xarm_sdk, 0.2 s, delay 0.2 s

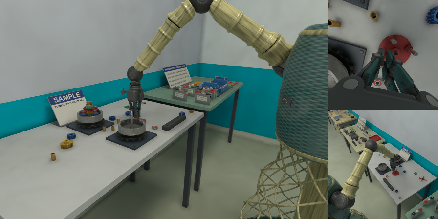R 827 -354 63, 0 0 -100, -53 -85 0, 8. Base. Camera 715 767 483, -4 -94 -33, -100 3 3
arm.set_servo_cartesian([826.8, -354.3, 62.6, -179.9, -0.2, -32.2])
arm.set_gripper_position(60)
base.move(0.0, 0.0, 0.0)

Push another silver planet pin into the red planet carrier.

arm.set_servo_cartesian([826.6, -354.4, 54.3, -180.4, -0.2, -32.2])
arm.set_gripper_position(0)
